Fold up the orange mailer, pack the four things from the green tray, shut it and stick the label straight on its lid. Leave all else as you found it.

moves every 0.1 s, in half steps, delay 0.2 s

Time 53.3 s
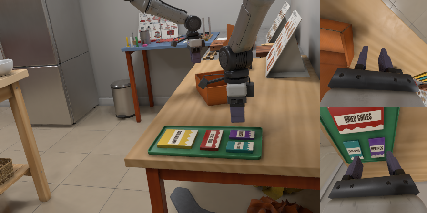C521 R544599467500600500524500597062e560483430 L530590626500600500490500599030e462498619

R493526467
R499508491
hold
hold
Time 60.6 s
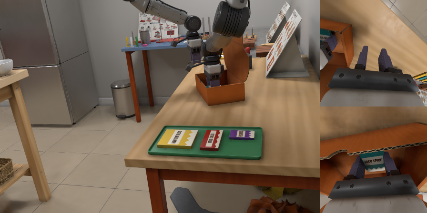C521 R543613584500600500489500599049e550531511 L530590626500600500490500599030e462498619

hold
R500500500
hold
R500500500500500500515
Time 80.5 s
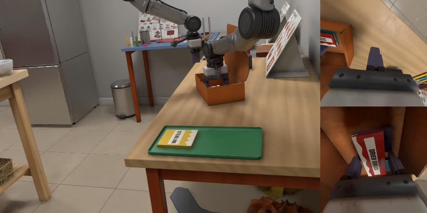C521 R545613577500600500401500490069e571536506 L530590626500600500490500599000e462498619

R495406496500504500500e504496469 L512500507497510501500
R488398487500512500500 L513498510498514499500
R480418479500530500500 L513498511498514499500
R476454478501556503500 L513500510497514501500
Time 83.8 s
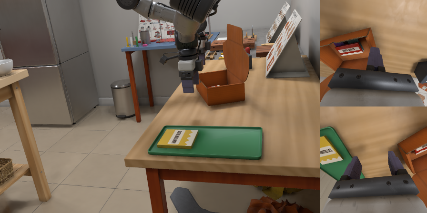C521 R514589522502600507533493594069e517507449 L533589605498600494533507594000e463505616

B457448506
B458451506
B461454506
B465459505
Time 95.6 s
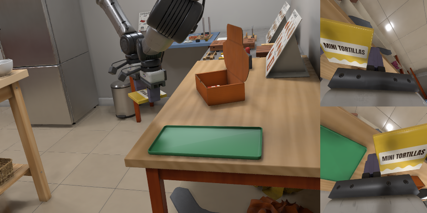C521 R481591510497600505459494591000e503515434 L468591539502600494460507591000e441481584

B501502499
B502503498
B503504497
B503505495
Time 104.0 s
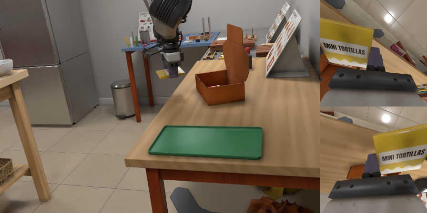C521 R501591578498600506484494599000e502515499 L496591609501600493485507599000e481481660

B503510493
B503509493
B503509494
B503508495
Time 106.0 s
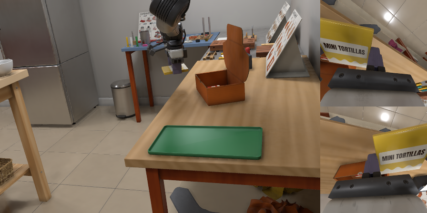C521 R505591592499600506490494599000e503515513 L502591623500600493490507599000e490481676

R522498490 L522500478e518522508
R546498474 L546500462e538546516
R566502460 L568502448e550562516
R570502456 L570502444e552566506
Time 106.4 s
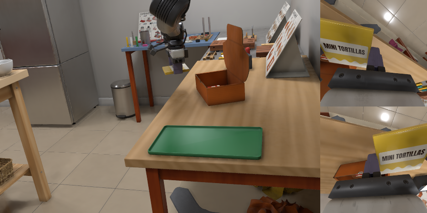C521 R508591590498600506490494599000e503516512 L504591622500600494490506599000e492482676

R570500456 L570502444e540560490
R574500454 L574502444e528552476
R574502454 L574502442e520550468
R574502452 L574502442498498498500e520550462
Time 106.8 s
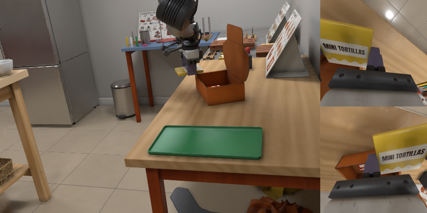C521 R522592580499600506490494599000e508518502 L519592611500600494490506599000e501495677

R572502454 L572502442e522552460
R572502454502500500500 L572500444498500500500
R566502460 L566500448
R556500466 L556500456
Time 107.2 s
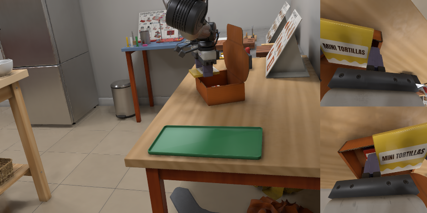C521 R538593569498600506490494599000e514521493 L534593600501600494489506599000e506505670

R532498482 L532500472
hold
R498498506502500500500
hold
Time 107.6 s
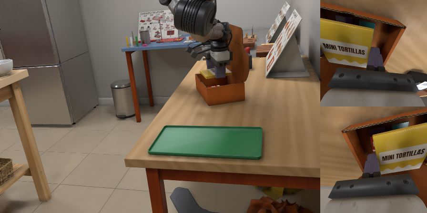C521 R547593562499600506489494599000e519523487 L544593593501600494489506599000e510512663

hold
L500498494
L500498494
hold
hold
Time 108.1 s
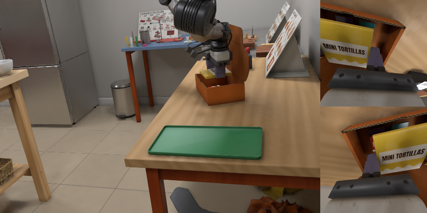C521 R547593562499600506489494599000e520523487 L544593594501600494489506599000e510513663

hold
R502526506 L502526494
R504554506 L504554494
R506568506e524516516 L508568496
R504568506e526514518 L504568496
R502552506e518510516 L502552494
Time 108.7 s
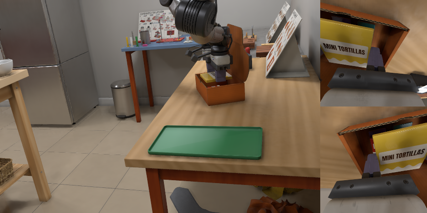C521 R548599562499600506489494599000e521524488 L544599594501600494489506599000e511514661

R500530504 L500530494
L500512494
R500502506
hold
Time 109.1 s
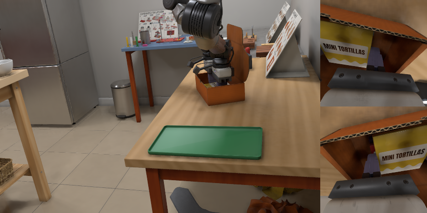C521 R548610562499600506489494599000e525526491 L545610594501600494489507599000e515518658

hold
R502496494 L500498506
R502490484 L498490516
R494462480 L492460518e490480532
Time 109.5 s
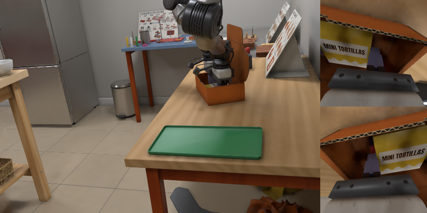C521 R548611562499600506489494599000e525526491 L545610594501600494489506599000e515518657

R488430482502500500500 L484428516498500500500e480468542
R488410468512500500500 L482412530490500498500e480450570
R496410446524500502500 L484410552478500498500
R504426422540500504500 L488424576460500496500
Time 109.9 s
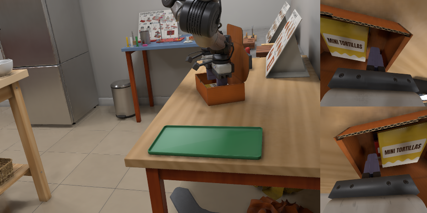C521 R547602559499600507489492599000e522523485 L543602597501600492489508599000e512514664

R512440410554500506500 L494440590446500494500
R526448410562498508500 L506450594438500492500
R540452420562498508500 L520454586436500492500
R542466446548502504500 L528466560450500494500
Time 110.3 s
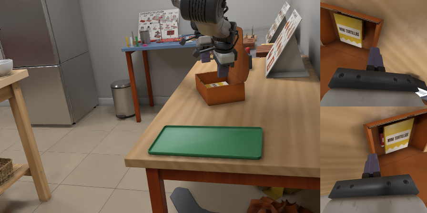C521 R547586544496594534490466593000e525510458 L540586611503594467490533594000e516496690

R534482474530502502500 L528482532470500498500
R524492492522500504500 L522490514478500498500
R528494496520500504500 L526492512480500498500
R530492496520500502500 L528494512482500498500
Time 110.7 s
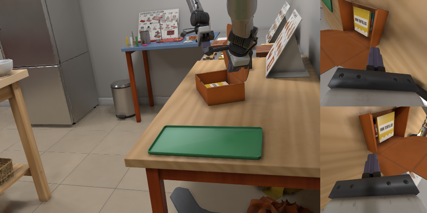C521 R555579533493577564491436576000e543497437 L545579624507577436492564576000e533483708

R526490498520500502500 L526494512482500498500
R526492498520500502500 L524492512482500498500
R534494498516500502500 L532492508484500498500e534498508
R544496506512500502500 L542494500486500498500
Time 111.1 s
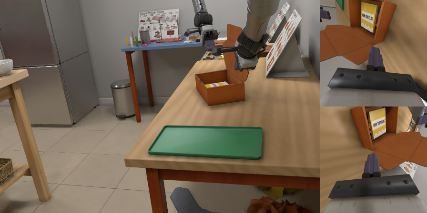C521 R561577532491566574493425566000e557495434 L550577626508567426493574566000e544483712

R546496514510500502500 L546496494490500500500
R540496514 L542496496492500500500
R522498506502500500500 L524498498
hold
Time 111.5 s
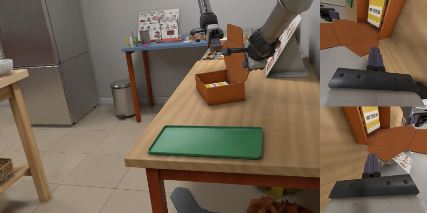C521 R569576533491558581494419558000e582494436 L558576626509559420494581559000e551483713

hold
hold
hold
hold
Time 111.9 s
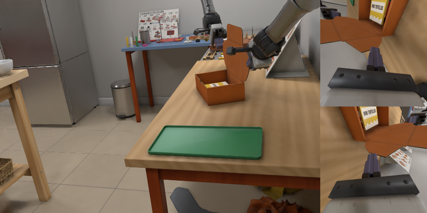C521 R572576534491557581494418557000e587494437 L561576626509557418494582557000e554483713

L498500498
hold
L500500498
hold
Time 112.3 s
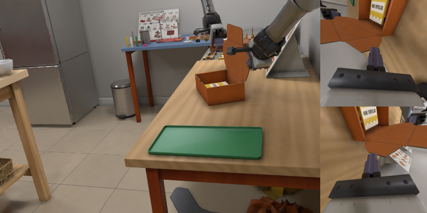C521 R572576534491557581494418557000e587494437 L561576626509557418494582557000e554484713

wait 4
R500500512 L510500492
R502500522500502500500 L518500484500502500500
R500502520 L512502482
R498506512 L504504486
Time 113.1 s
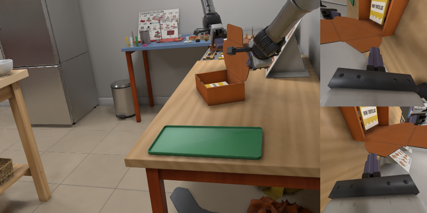C521 R572576535491558581494418557000e585495437 L562576625509557418494582557000e554484713

R492504508 L492504490
R484504506 L486504490
R476504506 L476504488500500500500
R474504506 L474502486
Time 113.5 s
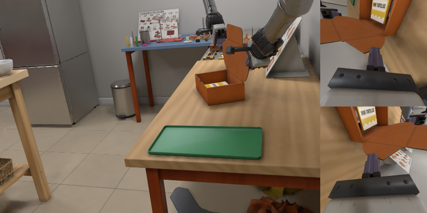C521 R571576537492558581494418557000e577497437 L563576623508557418494582557000e555485712

R468502508 L470502484
R462502514 L466500478
R456500522 L462500470
R456500532 L462498460
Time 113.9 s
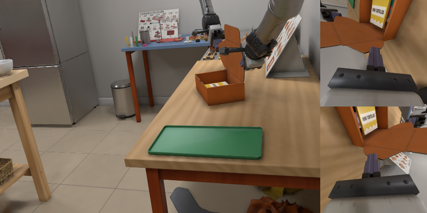C521 R566576538492558581494418557000e570498436 L558576622508557419495582557000e551486711

R464500542 L472498452
R474500550 L484498446
R486498558 L496500442
R494498552 L502500448
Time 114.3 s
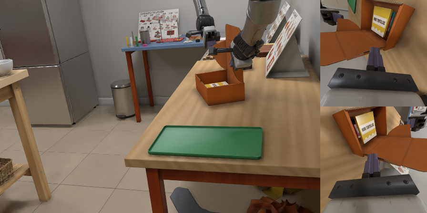C521 R557576543491558581494418557000e556502439 L550576615508557419494582557000e544489708

R504496508500502500500 L506496494500498500500
R516496458500504500500 L508494544500496500500
R532498436502508500500 L518496568500494500500
R546500444502510500500 L532500566500492500500
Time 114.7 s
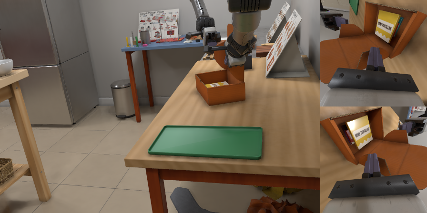C521 R555576551492558581495418557000e548507444 L550576607508558419494582557000e542494705

R556502474500510500500 L548502538500490500500
R554502508500508500500 L554504504500490498500
R538502534500506500500 L546502474500492500500
R522500544500506500500 L530502460500496500500
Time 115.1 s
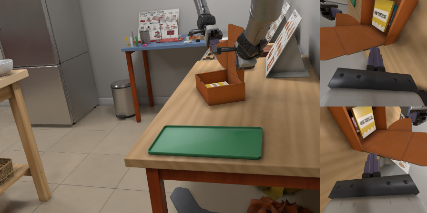C521 R564575540497557582498418557000e559500437 L557575619513558419491582557000e545487710

R502500540 L512500462500498500500
R490500528 L496500470
R490500522 L494500476
R494500520 L496500478
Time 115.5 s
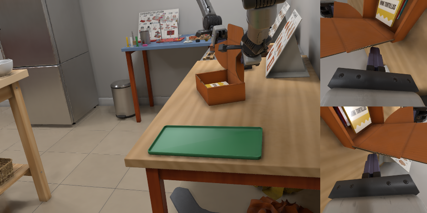C521 R570576548500557582501418557000e554506442 L563576612516558420489582556000e546492707

R498500520 L500500482
R498500516 L502500484
R498500510
L500500494
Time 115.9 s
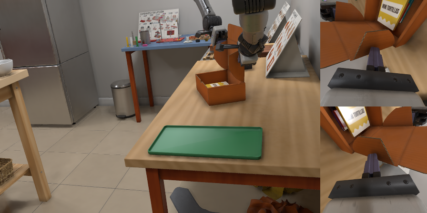C521 R568576552500557582501418557000e550508446 L562576608516558420489582557000e544494705

hold
hold
hold
R474502502500498500500 L474502492500498500500
R446506500 L448506488
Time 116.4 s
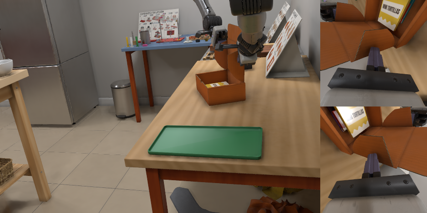C521 R568576553500557582501418557000e549509446 L563576607516558420489582557000e543495705

R428514498 L432514486498498500500
R434522498 L438522486
R444530500500492500500 L444530488500506500500
R446538500500486502500 L446538488500512502500
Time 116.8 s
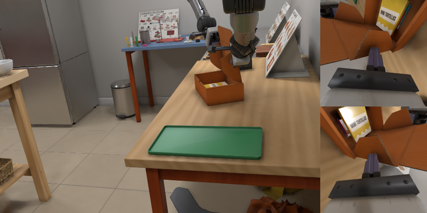C521 R559577552500558582500418558000e544507446 L554577606517558420488582557000e535494702

R452546502502484502500 L454544488500514502500
R458552502500486500500 L460550488500516500500
R468556504500488500500 L470556490500514500500
R476556504500490502500 L478556490498510502500
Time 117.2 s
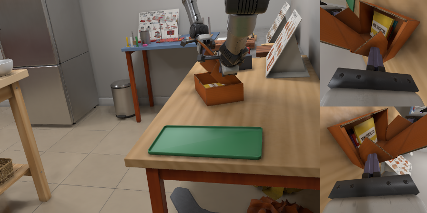C521 R548584550494557582496418557000e549509447 L543584605512558419492582557000e533498699

R488538506 L490536490
L498514490
hold
hold
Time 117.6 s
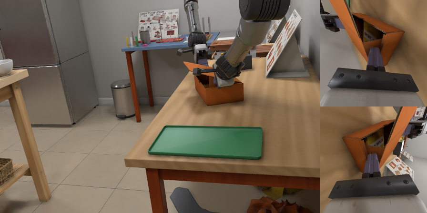C521 R543594550489557581492418556000e559514451 L538594605506557418496582557000e537504695

R510494486500500500500 L504476524500496500540
R522486468500504502500 L508452554504498498540
R540486470496504508500 L506446558520518484540
R556486482492502518500 L506448536536540470540
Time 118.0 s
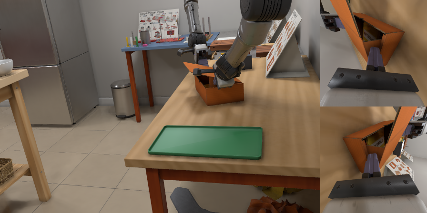C521 R543594549489557581492418556000e560514451 L538593606508557418496582557000e536503696

R568486494490498526500 L506444522544550464540e516452538
R570490504486498532500 L508438522546552462540e526458534
R570492518486496536500 L512432524546552462540e524464528
R562494526486496536500 L510430522546554464540e514474518
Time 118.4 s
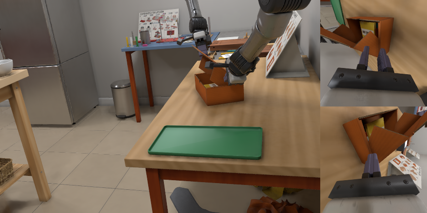C521 R554591544483559579503420561000e572510447 L539581615501574432524565572029e537490706

R560498538486496532500e570510540 L514436512546554464540e500494502
R542500554488496530500e542522548 L512442498548552462538e486520486
R524504566492498524500e536528558 L512446470548552462500e466556456
R516508572494498516500 L522452440546552462500
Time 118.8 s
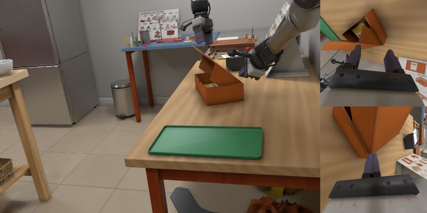C521 R568589550466561572520430569000e592510453 L542566619504592460567527569065e541485710

R504512572494498514500 L528466404546552464500
R498512572494500512500 L528480382544550466500
R498510564494500510500 L526486378540544470500
R500510554496500510500 L522488396534536474500e482586360
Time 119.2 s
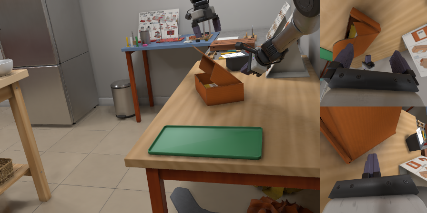C521 R572591565456559568529438573000e598517467 L546556608521597489590485540094e531502695

R500506534 L514492438520520484500
hold
R500500502 L500500500
hold
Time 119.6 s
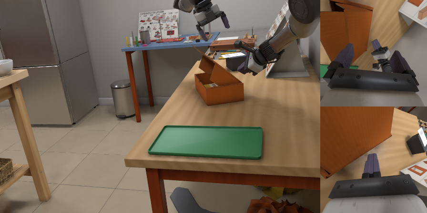C521 R571593576452557566533442574000e600521478 L551553588537593504592462510094e526520667

hold
hold
hold
L500500500500502500500
hold
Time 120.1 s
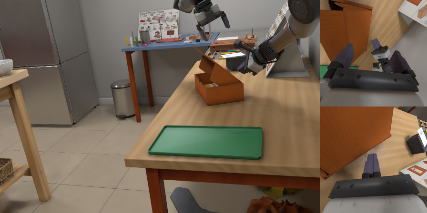C521 R571593576452557566533442574000e600521478 L551553588537593504592462510094e526520667

L500500500500500500500
hold
R496502500 L496502498
R482508496 L472514496500502498500
R468514494500502500500 L446526494500504496500
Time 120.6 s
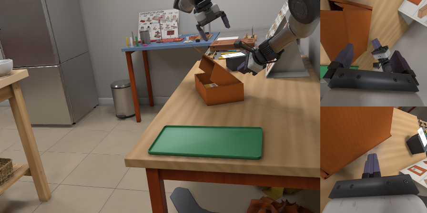C521 R571593576452557566533442574000e600521478 L551553588538593504592462510094e526520667

R470518494 L432538494500502494500
R484518498500502500500 L436546494500500492500
R498518500 L442554494500500492500e486498492
R500516500 L442562496500502492500e490502486
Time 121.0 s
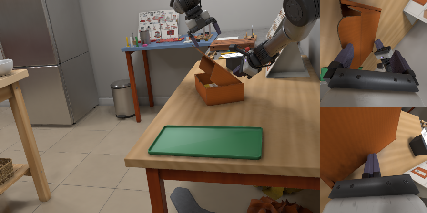C521 R566596575453557567534442574000e597523477 L540560586541591504591459508094e522518667

R502514500 L450574496502502490500e494506480
L460588498502500488500e498512472
L476596498502500486500
L486596500502500486500
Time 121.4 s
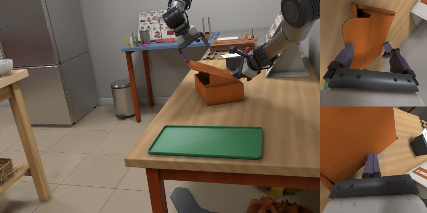C521 R566597575452557567534442574000e595524478 L529574585548588504587452508094e519518664

L494588502500500488500
L500576502500500488500
L504560502502500492500
L502546502
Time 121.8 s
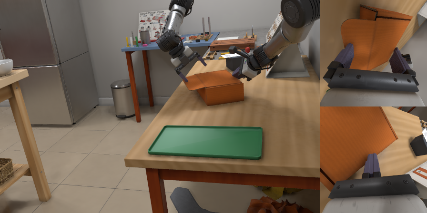C521 R566597575452556567534442574000e595524478 L526594585557582505582443508093e520522656

L492526500500500514500
L484508500498500528500e508500514
L480496500496500534500
L482490498496502532500
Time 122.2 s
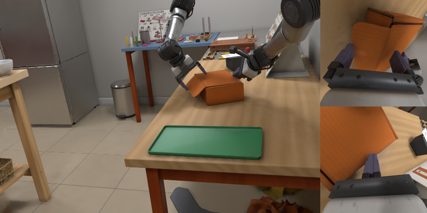C521 R566598575452557567534442574000e595524478 L525601585554584505584446508093e521524651

L486490498498502520500
hold
L500498500
hold
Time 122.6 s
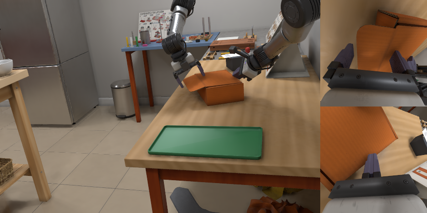C521 R566598575452557567534442574000e595524478 L521600585538593503592462508094e522523655

hold
hold
hold
L502500502
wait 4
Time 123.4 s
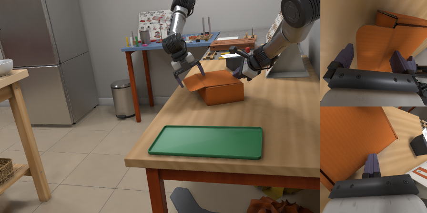C521 R566598575452557567534442574000e595524478 L522600585538593503592462508094e522523656

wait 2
L506500502500498502500
L514500502
L518502502
L516500502500500498500
L516488502500500486500
L522478502502500474500
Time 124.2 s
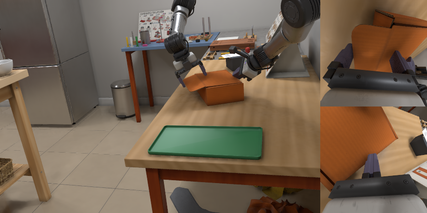C521 R566598575452557567534442574000e595524478 L524600585537593503593463508094e523523656

L530472502502500476500
L538472504
L544474504500500500500
L544480504500500510500
